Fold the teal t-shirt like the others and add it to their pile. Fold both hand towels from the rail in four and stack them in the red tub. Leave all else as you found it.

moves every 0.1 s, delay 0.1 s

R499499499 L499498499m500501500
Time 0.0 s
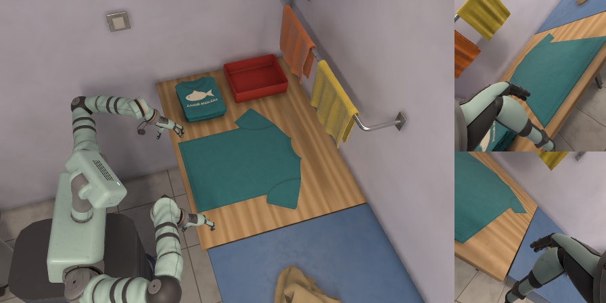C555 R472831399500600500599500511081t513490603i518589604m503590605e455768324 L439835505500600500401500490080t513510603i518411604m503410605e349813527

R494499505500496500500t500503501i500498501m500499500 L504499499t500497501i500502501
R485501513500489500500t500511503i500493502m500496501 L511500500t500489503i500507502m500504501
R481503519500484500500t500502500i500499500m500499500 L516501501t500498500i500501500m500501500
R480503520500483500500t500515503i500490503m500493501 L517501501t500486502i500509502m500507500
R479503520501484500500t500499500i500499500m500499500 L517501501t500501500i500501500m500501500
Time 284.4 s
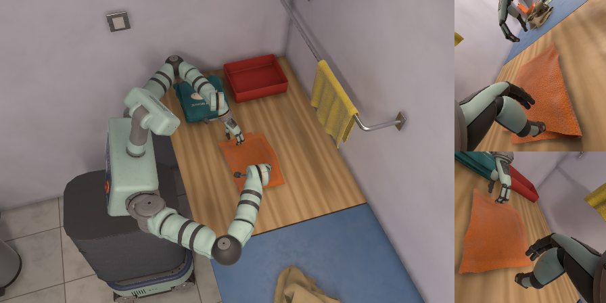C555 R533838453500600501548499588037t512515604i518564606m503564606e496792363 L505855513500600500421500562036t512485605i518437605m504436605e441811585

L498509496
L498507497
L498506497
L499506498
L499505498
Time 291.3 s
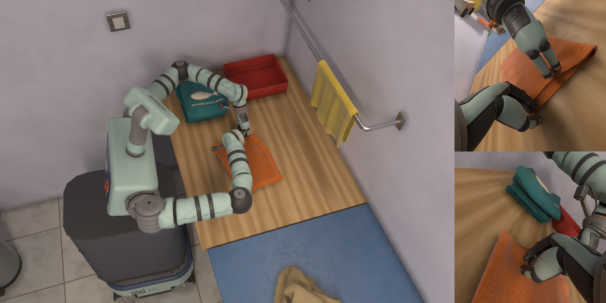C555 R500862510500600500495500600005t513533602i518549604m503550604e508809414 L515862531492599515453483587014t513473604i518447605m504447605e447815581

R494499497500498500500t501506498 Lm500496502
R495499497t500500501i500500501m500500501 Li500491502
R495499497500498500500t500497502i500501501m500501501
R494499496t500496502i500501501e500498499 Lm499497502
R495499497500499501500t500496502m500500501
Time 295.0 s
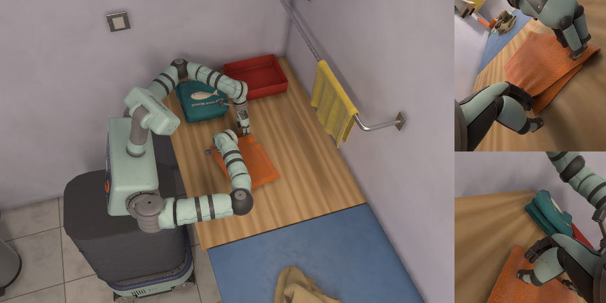C555 R489858506500600500475500597025t512521604i518558605m503558605e508807412 L515858532492599515453483587028t512479604i518437606m503440606e446812582

R497492499500494500500t500496500i500504500m500504500 L499490498495501497500m500499500
R496492499500494500500t500496500i500504500m500504500 L500490496494501497500t500504500i500498500m500497500
R495491499501494500500 L501490494494501497500
R495490498501493500500t500497500i500503500m500503500 L501490493494501497500t500505500i500496500m500496500
R494490498500493500500 L501489492494501497500
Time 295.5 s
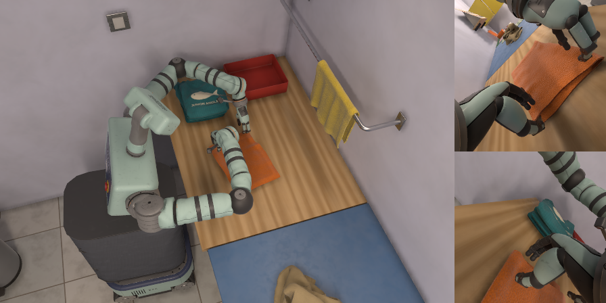C555 R487854506500600501464499593036t512515604i518564605m503564605e508807413 L515853530498600505454495589033t512483604i518438605m504438605e444812583

R495492499500495500500 L501491493496501498500
hold
hold
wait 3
R498499499 L499499498
hold
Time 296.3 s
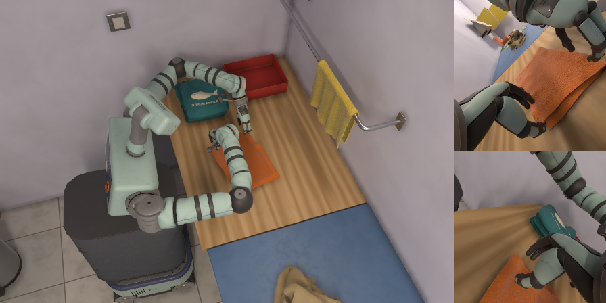C555 R486852506500600501458499591039t512514604i518565605m503565605e508806413 L516851528500600500455500589039t512487604i518435605m504435605e444813583

hold
hold
R501502499i500499500m500499500 L499503492t501499500i500501500m500501500
R502505500500499500500t501501500m501500500 L500507486t501498500i500502500
R502506500500498500500t501506500i500497500m500498500 L500508486t501494500i499503500
R502506500t500502500i500498500m500498500 L500508488t500498500m500502500
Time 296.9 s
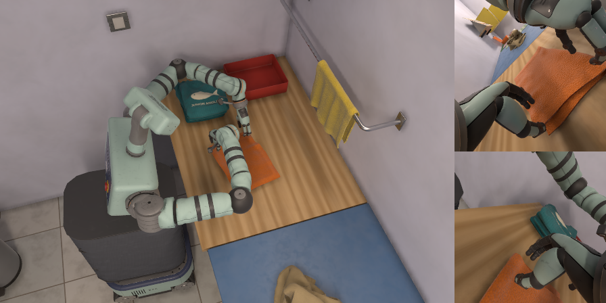C555 R486853506500600500458499591038t512514604i518564605m503565605e508807414 L516853525500600500455500589038t513486604i518435605m504436605e445814582

R500506500500499500500t500505500i500496500 L500508490t500496500i500502500
R499506499500498499500t500499500i500499500 L499507493t500501500
R500507499 L499507497
R500507499500500500500i500501500 L499507499
R499506499 L499506499i500499500
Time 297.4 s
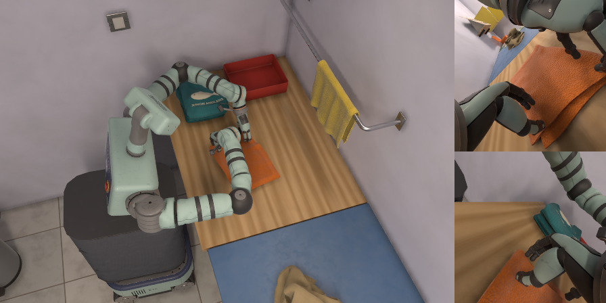C555 R487858506500600500455500589032t513517604i518561605m503563605e508811414 L516858521500600500455500589032t513483604i518438605m504438605e446817581

R499506499 L499506499
R499506499 L499506499
R499506499 L499506499
R499504498
hold
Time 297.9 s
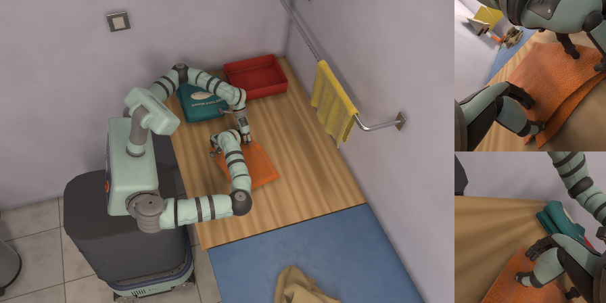C555 R487862507500600500455500590033t513517604i518562605m503563605e507813414 L516862521500600500455500589033t513484604i518438605m504438605e446819581

R500501499i500501500 L500502499
hold
Rt500501500i500499500m500498500 Lt500498500i500501500m500501500
Rt500506499i500496499 Lt500493499i500503500
Rt501513497i500491498m500496499 Lt501486498i500508499m500504500
Rt502520495i500488497m500494498 Lt502481495i499512497m500506498
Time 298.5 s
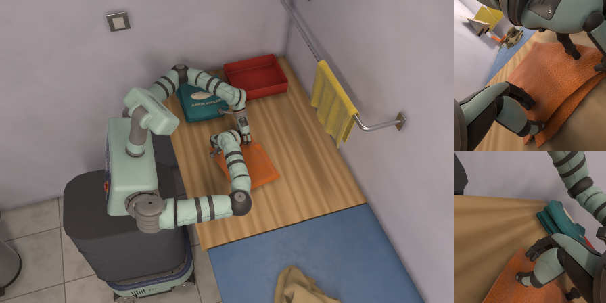C555 R487862506500600500455500590030t513518604i518560605m503561605e507814414 L516862521500600500455500589030t513482604i518439605m504439605e446819581

Ri500490498 Lt502483495i499512497m500506498
Rt501512497i500492498m500495499 Lt501487496i499510498m500506499
Rt500508498i500494499m500495500 Li500507499
Ri499494499m500495500 Lm500504500
Rt500508498i499493499m500495500 Lt501492498i500508498m500504499
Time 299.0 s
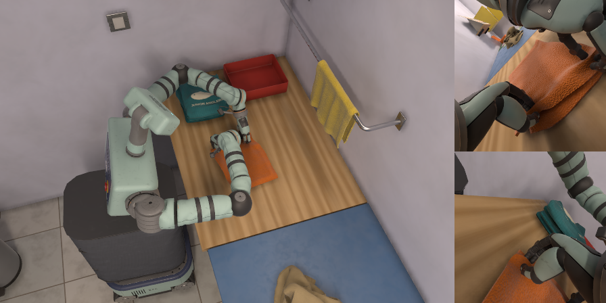C555 R487862506500600500455500590010t514532602i518552603m503556604e507814414 L516862521500600500455500589008t514467601i517448604m504446604e446820581

R499501499t501509497i499492498m500495499 Lm500504499
Rt501510497i500492498m500494499 Lt501491498i500508498m500504500
Rt501511496i500492497 Lt501491497i500509498m500504500
Rm501494498 Lt501490497
Rt501511496i500491497 Lt501489496i500510497m500504499
Li500510497m500504499
Rm500495499 Lm500505499
Lt501488496i499510497
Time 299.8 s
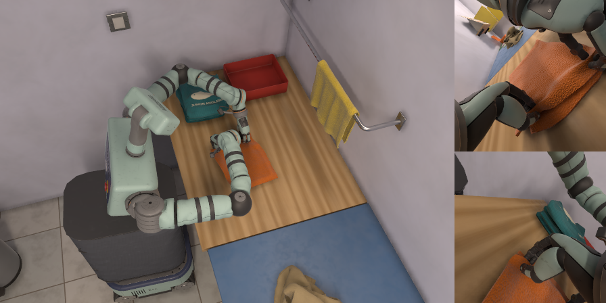C555 R487862507500600500455500590007t514532602i518550604m504552604e507814414 L516862521500600500455500589003t514467602i518450605m503451604e446819581

Rt500512496 Li499510496
Rm500495499 Lt501487495i499511496
Lm500505498
Ri500491497 Lt501487495
Rt501513495
Ri499490497 Li500511496
Rm500495498
hold
Rm500494498
Lt501486494
L499501500i499511496
R500498498500500500500 L500498499
R501495497501500501500 L500495498501500501500
R501493496i500490496 L501492497502500501500
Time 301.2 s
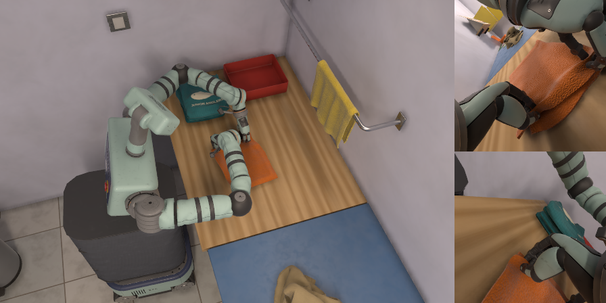C555 R487861506500600501455499589004t514533603i517549604m503550604e508813414 L516861521500600500455500589002t514467603i517451605m503452604e447819581

R500491496501500500500t501513495 L501490496i500511496
R500490495502500500500 L500490496502500501500
R500491495 L500490496
R501492495501500501500t501513495 L501491495502500500500
R502491495501500501500 L502491495502500500500
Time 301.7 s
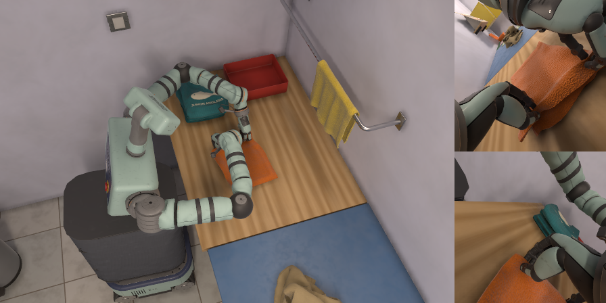C555 R488857505499600503455497589003t514533603i517549604m503549604e508812411 L517857519498600503455496589002t514467603i518452605m503452604e449816580

R501491494501500501500 L502492494502500501500m501505499
R501492494502500501500m501496499 L502492494
R502492494 L502491494501501501500m501505498
R501492494 L501492494i499511496
R500495496501500500500i500489496 L500495496501500500500
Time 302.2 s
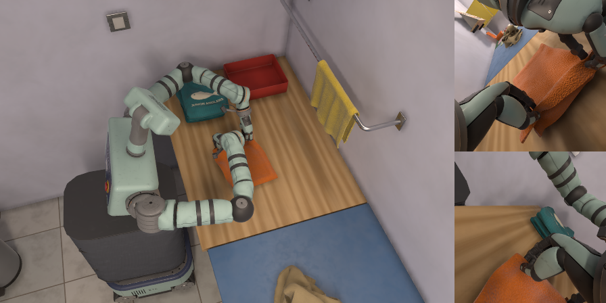C555 R489853502497600505455494589003t514533603i517549604m504549604e508811407 L519853517497600506456493589002t514467603i518452605m504453605e452814578

Rt500514494 Lt500485494
Rt500514495
hold
R499498498 L500498498m500505498
R500495496501500501500i500488496m500495498 L501495496501500501500i499512495
R502492493502500501500t500514494 L502493494503500501500
R503492491502500501500 L503492492503500501500
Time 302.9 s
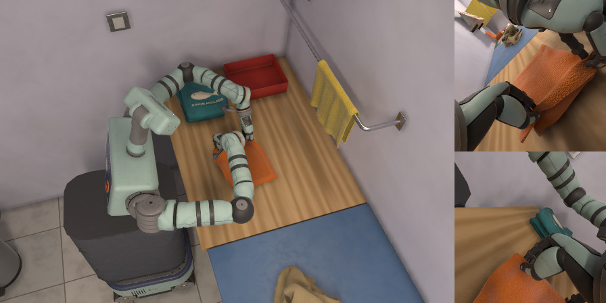C555 R489852501497600507456492589003t514534603i517549605m504549604e509811406 L519852516496600507456492589001t514467603i517452605m504453605e454813577

R503491491502500501500t500515494i499488495 L504490490503500501500
R503491491502500501500m500495498 L504490490503500501500
R504491490502500501500 L504491490502500501500
R504492489502500501500e500499488 L504492490502500501500
R504492489502499501500 L504492489503500501500
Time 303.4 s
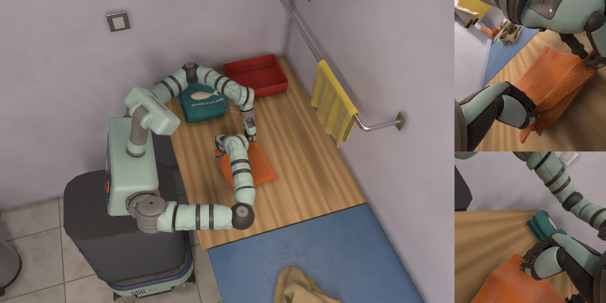C555 R492848497495599511456488589003t514534603i518548605m504549605e509811400 L521848511494599512456486589001t514467603i517452605m504453605e459809572

R504493489502500501500 L504492489503500501500
R504494489502500501500m500494498 L504493489503500501500
R503495489502500502500 L504495489503500501500
R504497489502500501500 L504497489502500501500
R504498489502500501500i499487495 L504498489502500501500
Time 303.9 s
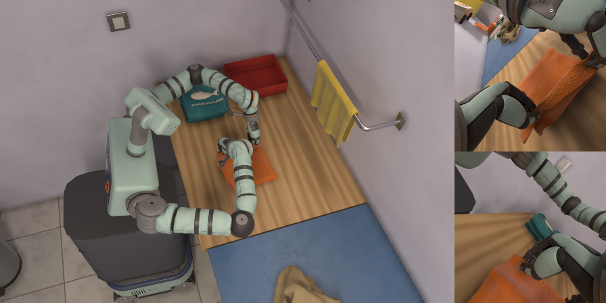C555 R495845491493599515456484588002t514534603i518548605m504548605e508811392 L524845506491598518456480588001t514467603i516452605m504453605e465806566

R504499489502500501500t501516493 L504498490503500501500
R504499489503500501500 L504499489503500501500
R504499489503500502500 L505499489503500501500
R504499489502500502500 L505499489503500501500
R505499489502500501500 L504499489503500501500
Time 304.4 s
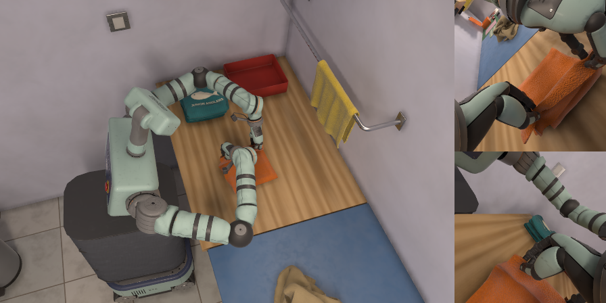C555 R497845485490598520457478587002t514533603i518548605m504548605e507814385 L527845500489597523457475587001t514467603i516452605m504453604e470805560

R504500489502499501500 L504499489504500501500
R504500489503500501500 L504500489503500501500
R504500489503500501500 L504500489503500501500
R504500490502500501500 L504500490503500501500
R504500490502500501500 L504499490503500501500
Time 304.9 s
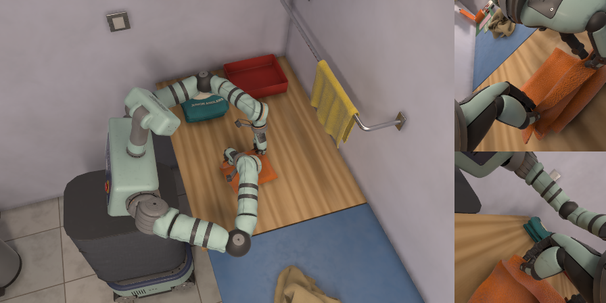C555 R500845479488596524457473586002t514534603i518548605m504548605e505817379 L530845494486595528458468585001t514467603i516452605m504453604e475803552

R504500491502500501500 L504499491503500501500
R503500491503500501500 L504501491503500501500
R503502491503500502500 L503501491503500501500
R503503492502500502500 L503502492503500501500
R503503492502500501500 L503504492503500502500
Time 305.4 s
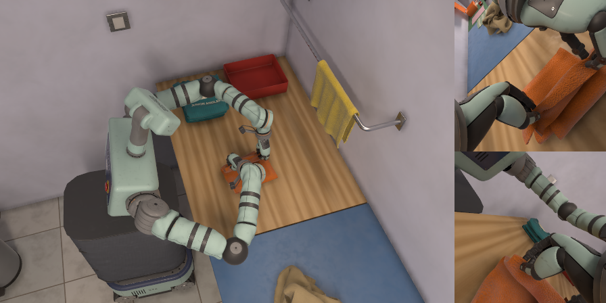C555 R503846474486595529458468585002t514534603i518548605m504548605e502821373 L532846489483593534459462583001t514467603i516452605m504453604e479802544

R503505492502500501500 L503505492503500502500
R503506492502500501500 L503505492503500501500
R503507492503500501500 L503506492503500501500
R502507492503500501500 L502507493503500501500
R502508493502500501500 L502508493503500501500
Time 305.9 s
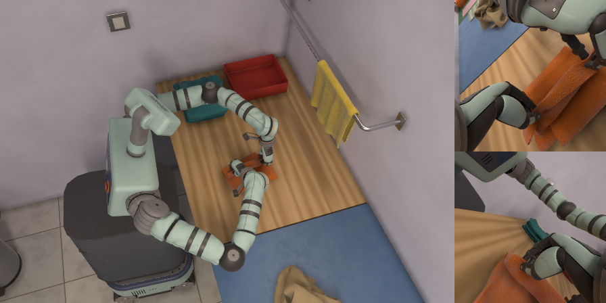C555 R505850470484593534459463583002t514534603i518548605m504548605e499825369 L535850484480590539460456581001t514467603i516453605m504454604e482803535

R502509493502500501500e496507496 L502509493503500501500
R502509493502500501500e496507496 L502509494503500501500
R502508494502500501500e496508497 L502508495503500501500
R501505497 L501504497
L499500499
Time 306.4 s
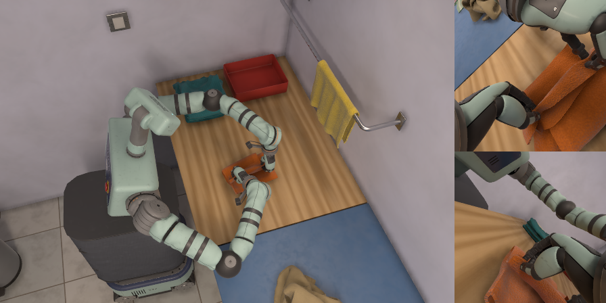C555 R507855466482591538460458581002t514534603i518548606m504548605e497829366 L536855481478587544461450578001t514467603i516453605m504454604e483805527

R498499501500500500500
hold
hold
hold
L499498502
R498498502
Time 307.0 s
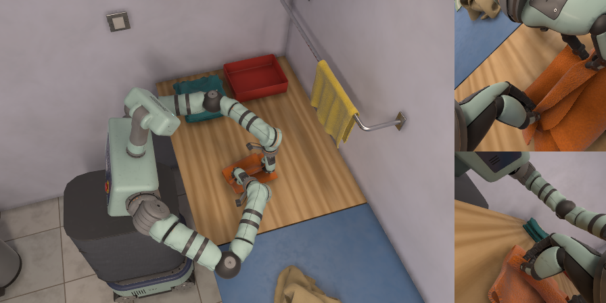C555 R507856466481591538460458581002t514534603i518548606m504548605e496830365 L537856480478587545461450578001t514467603i516453605m504454604e484805527

hold
hold
hold
R499498499501500501500 L499498500502500501500
R500498499502500501500 L500498498504500502500
R500498499502500501500 L501498496504500502500
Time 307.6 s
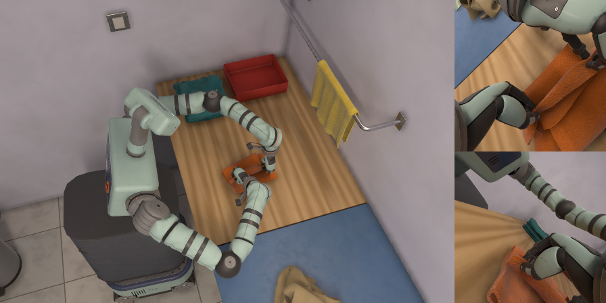C555 R507855466481590539460457581002t514534603i518548606m504548605e496830366 L537855480477586546462449577001t514467603i516453605m504454604e484805526

R500498498502500501500 L501498496504500501500
R499498499502500501500 L501498497504500501500
R499498499 L500498497504500502500
R499498500501500500500
R499499500 L499498500
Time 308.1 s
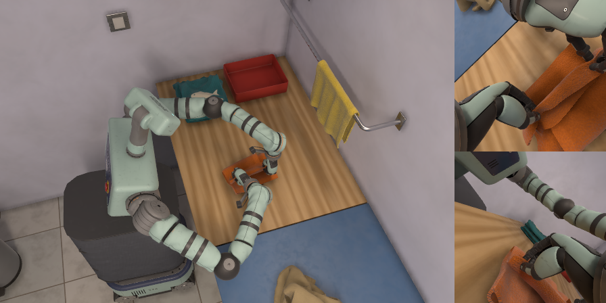C555 R507855465479588542461453579002t514534603i518548606m504548605e495831365 L538855478474581552464442573001t514467603i516453605m504454604e484804517

hold
hold
R499498500
Rt500512496i499490496m500496498 L499497500t501487495i501508497m500503499
R499497500t499501499i499498498m500501499 Lt500498499i501500499m500497500
R499496499t499495501i499501500m500502500 L498497499t499504501i501497501m500496501
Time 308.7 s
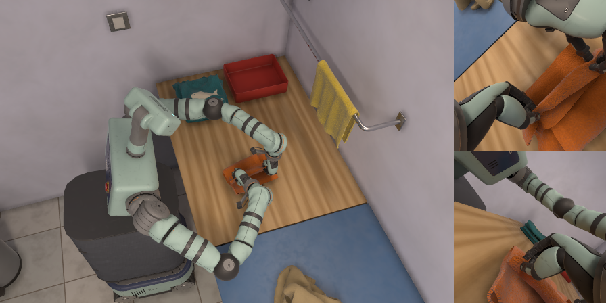C555 R508855465479588542461453579002t514534603i518548606m504548605e495832365 L538855478474581553464441572001t514467603i517453605m504454604e484804516

R499496499t499488501i500508500m500508500 L498496499t498511501i500490501m500490501
R499496500t499492501i500504500m500504500 L499496500t498508501i500495501m500495501
R499496500t499490500i500508499m500508500 L499496500t498511500i500492500m500492500
R499496500t500498500i500502500m500502500 L498496500t499502500i500499500m500499500
R499496500t500494500i500506500m500506500 L498496500t500505500i500495500m500494500
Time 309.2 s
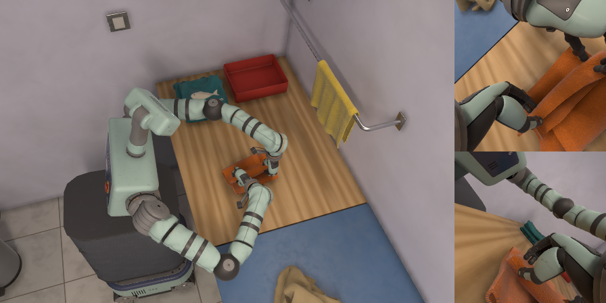C555 R508854464479588542461453579018t513524604i518554605m504554605e495831364 L539854477474581553464441572019t513476605i518445606m504445606e484804515

R499495500499500500500t500498500i500503500m500502500 L498495501499500499500t500501500i500499500m500498500
R499494500t500492500i500508500m500508500 L498494501498500499500t500507500i500493500m500493500
R499494501499500499500t500498500i500502500m500502500 L498494501497500499500t500501500i500499500m500499500
R499494501499500499500t500493500i500506500m500507500 L498494501497500498500t500506500i500494500m500494500
R499493500498500499500t500498500i500502500m500502500 L498493501497500498500t501501500i500499500m500499500
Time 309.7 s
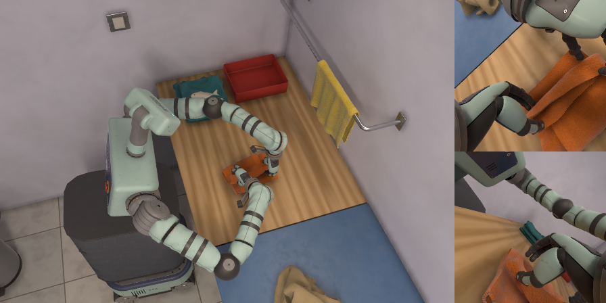C555 R508852464480589541461454580033t512517604i518562605m504562605e496829364 L538852477475583550463444574031t512482605i518439606m504439605e484803516

R499493500t500492500i500507500m500507500 L498492500497500499500t500507500i500493500m500493500
R499492500499500499500t500498500i500502500m500501500 L499492501497500499500t500501500i500499500m500499500
R499492500499500499500t500493500i500506500m500506500 L498492501497500499500t500506500i500494500m500494500
R498492501498500499500t500490500i500510500m500510500 L498492501498500499500t500510500i500490500m500491500
Ri500509500 L498494501499500499500t500511500i500489500m500489500
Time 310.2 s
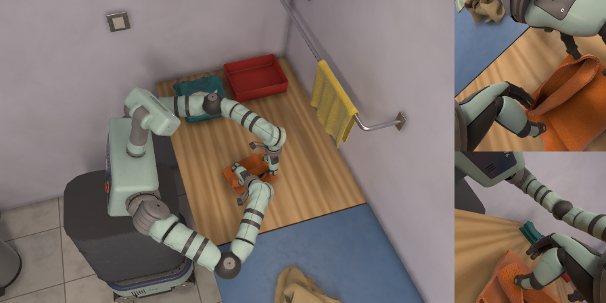C555 R508849464481590539460457581043t512512604i518567605m503567605e496826364 L539849477477586546462449577039t512486605i518434606m504434606e484802520

Rm500506500 L498497501
R499498500
hold
hold
hold
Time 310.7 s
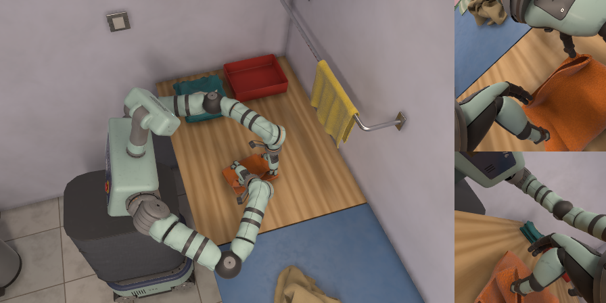C555 R508847464481591538460458581062t512502604i518576605m503576605e497825364 L539848477478586545461450577061t512497605i518424606m504423606e484801521

R499502501497500499500 L499498499499500499500
R499505500495500497500 L500497497498500499500
R499505500494500496500 L501496496498500499500
R500505499493500497500 L501496496498500499500
R500505499493500497500 L500496497498500499500
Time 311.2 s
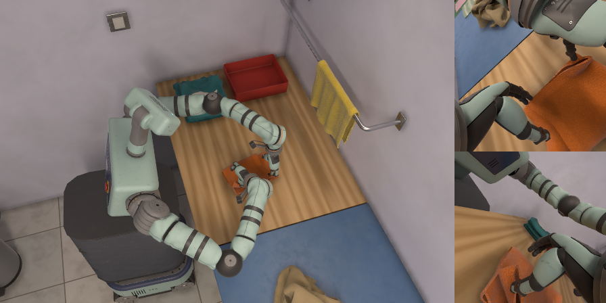C555 R508850463485594531458466584062t512502604i518576605m503576605e498824365 L540847475479588543461452579061t512497605i518424606m504423606e484801520

R500505498494500496500 L500495498498500499500
R500505498494500497500 L499495498498500499500
R500506497494500497500 L499495498498500499500
R501506496494500497500 L499494499498500499500
R502505495494500497500 L499494500498499499500m500501500
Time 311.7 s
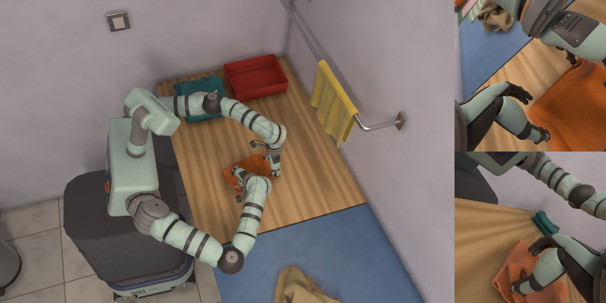C555 R509854461490598520457478587062t512502604i518576605m503576605e499821366 L540845473480590540460455580061t512497605i518424606m504423606e484801520

R502503494495500497500 L499493501497498498500t500496500e500496503
R502502494496500498500 L498493501496498498500t500499500
R503501493 L498492500496498499500t500497500
R504500491 L499492501496498499500t501492500i500505500m500503500
R504500490 L499491501496497498500t501500500i500499500m500500499
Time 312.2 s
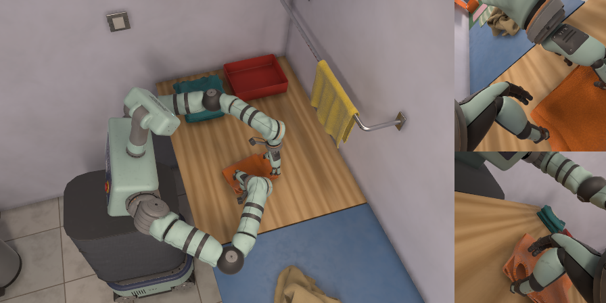C555 R511857457493599513456486589062t512502604i518576605m503576605e499819365 L541842473481592533457461581059t512495605i518424606m504424606e484799523

R504500490 L498491501497497498500t500496500i500502500m500502500
R504499490 L498490501497498499500t500504500m500500499
R504498490 L498490501496498499500m500501500
R504497490e498496496 L498491501496496499500
R504497490 L498492502496495499500t500501500
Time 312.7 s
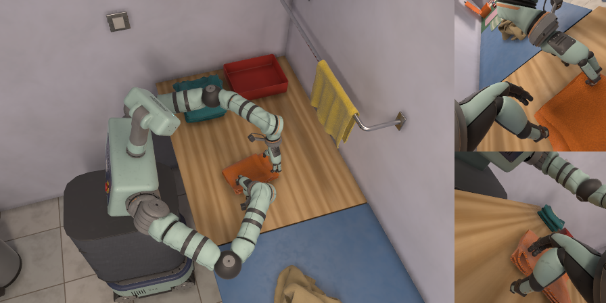C555 R514857451493599513456485589062t512502604i518576605m503576605e496819362 L541838473482595526451468581056t513494605i518426606m504426605e483798527

R504496491 L498491503496494499500t500497500m500501500
R503495492 L498491503496493500500t500492500i500503500m500503500
R503494492499503499500 L498491504495493500500t500499500i500498500m500501500
R502492493498505499500 L497492504495493500500t500495500i500503500m500503500
R502487494497507499500 L497491505495493500500t500504499i500500499m500499500
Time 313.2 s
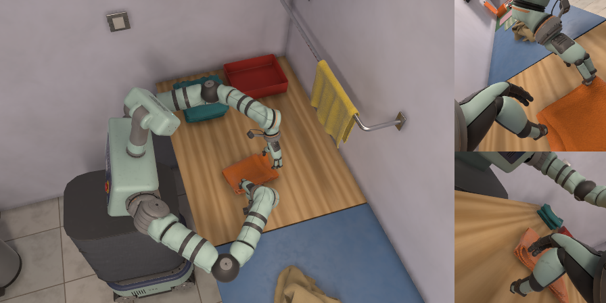C555 R517855446494599512459487590062t512502604i518576605m503576605e495816358 L540834474480597516441475577051t513491605i518426606m504428605e482796532

R502483495496508499500 L496491506496493500500t500502499i500500499m500500501
R501479496496508499500 L496491506496493500500t500503500i500500499m500499500
R501479496497507500500 L497492505496494500500
R500487498498504500500 L497495504497496500500i500501500
R499495500
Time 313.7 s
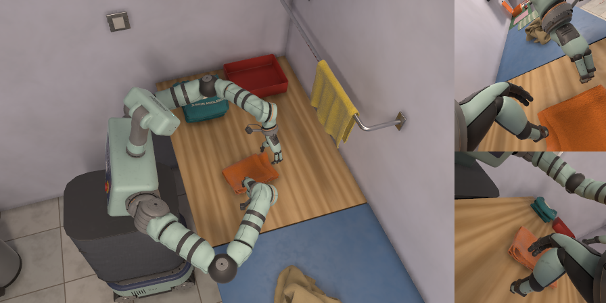C555 R518846443497600507471493595062t512502604i518576605m503576605e493809355 L539830476478597506432481571053t513493604i518428605m504428605e480795538

hold
hold
R502491497502506500500t500501500 L493498501501495497500
R506483494503512500500i500499500 L486498502501489494500t500501500
R507480494503513499500t501506500i500496500m500498500 L483499502500487492500
